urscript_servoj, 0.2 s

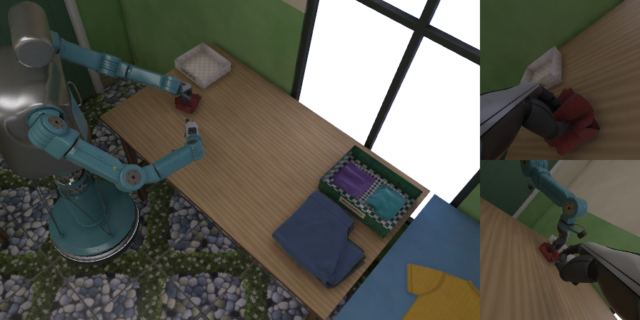R joints 50 31 -51 64 113 -52 -79, 556 -113 72, 12 42 -90, 24 87 44, 0, tips 33 78 94, 29 110 122, 6 40 64. L joints 56 1 -54 55 2 -90 92, 597 120 31, -2 -2 -100, -63 -78 3, 14, tips 16 -35 123, 21 -63 125, 4 -64 125. Torso joints 322. Base. Camera 304 -1265 1538, 22 53 -82, 94 -35 3
servoj([0.8786, 0.5338, -0.8926, 1.1219, 1.9689, -0.9157, -1.3716]) # right
rq_move(255) # right
set_thumb([0.033, 0.078, 0.094]) # right
set_index([0.029, 0.110, 0.122]) # right
set_middle([0.006, 0.040, 0.064]) # right
servoj([0.9718, 0.0089, -0.9345, 0.9527, 0.0404, -1.5743, 1.6069]) # left
rq_move(218) # left
set_thumb([0.016, -0.035, 0.123]) # left
set_index([0.021, -0.063, 0.125]) # left
set_middle([0.004, -0.064, 0.125]) # left
set_torso([0.322])
set_base([0.000, 0.000, 0.0000])

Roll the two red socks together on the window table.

set_middle([0.006, 0.040, 0.063]) # right
servoj([0.9704, 0.0084, -0.9391, 0.9544, 0.0332, -1.5752, 1.6119]) # left
set_thumb([0.016, -0.034, 0.123]) # left
